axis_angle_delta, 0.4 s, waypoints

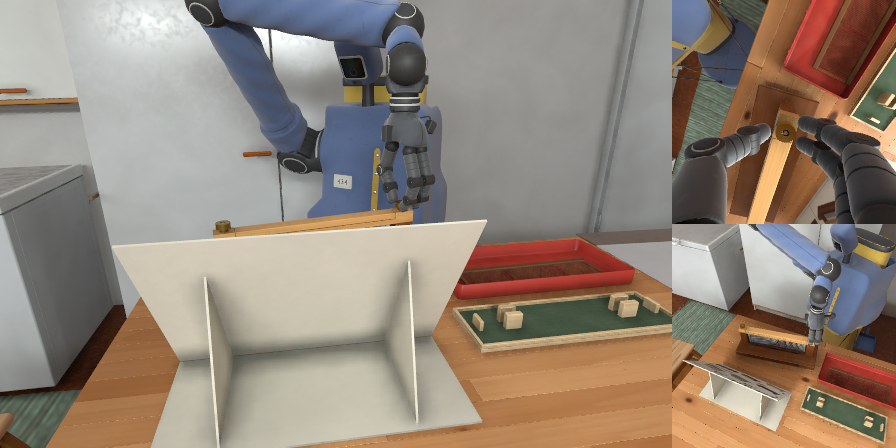R 483 210 1040, -1 -1 -100, 62 79 -1, 34, tips 0 -29 176, 15 27 177, -15 28 178. Base. Camera 1318 403 1283, -87 -36 -33, -37 93 -2

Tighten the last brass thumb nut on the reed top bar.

position: 0.0 0.0 2.6; rotation: 0.98 0.13 0.15 0.1; gripper: 6.3; thumb: 0.0 -1.5 0.0; index: 0.0 1.6 0.1; middle: 0.0 1.5 0.0
base: 0.0 0.0 0.0
